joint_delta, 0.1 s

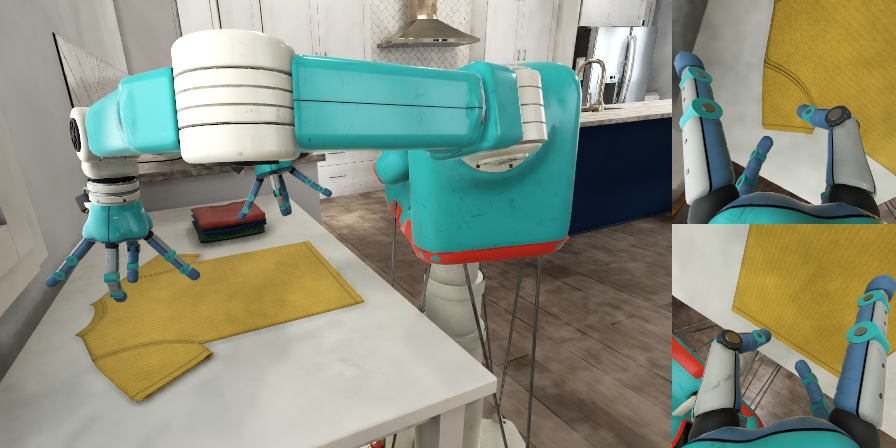R joints 73 30 -51 107 -87 97 -3, 354 -24 154, -21 24 -95, 0 -97 -24, 42, tips 0 -28 123, 94 0 110, 0 28 123, -94 0 110. L joints 89 53 -81 82 -88 80 -31, 563 239 131, 11 1 -99, 18 -98 1, 42, tips 0 28 123, 94 0 111, 0 -28 123, -94 0 110. Torso joints 385. Base. Camera 256 746 374, -1 -95 -32, -100 2 -6

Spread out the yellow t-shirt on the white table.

R517466480493486502454500t500500500i503500498m500500500r497500498 L491501496503499497540501t500500500i503500497m500499500r497500498 B500500500
